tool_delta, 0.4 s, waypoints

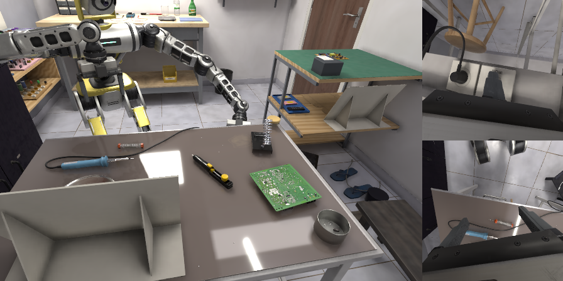R -368 356 790, 0 100 0, 83 0 56, 110. L 131 615 855, -15 47 -87, 99 1 -16, 0. Base. Camera 1242, 2 57 82, 100 -3 0

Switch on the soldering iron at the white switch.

R500500500 L500499498499499500500 B500500500
